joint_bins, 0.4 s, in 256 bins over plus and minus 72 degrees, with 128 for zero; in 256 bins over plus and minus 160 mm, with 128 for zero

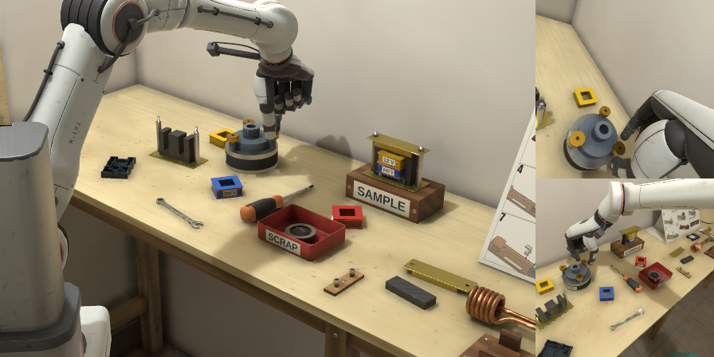R joints 42 28 82 13 44 -53, 643 -423 90, 0 -1 -100, 96 -27 0, 18, tips 21 39 176, 21 95 178, 9 62 104, -14 57 92, -30 55 82. Torso joints 371. Base. Camera -1066 -263 799, 90 -8 -43, -8 -100 1

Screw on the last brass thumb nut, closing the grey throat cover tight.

134 143 104 133 169 65 33 128 128 128 128 128 128 128 128 129 128 128 129 128 129 130 128 128 128 128
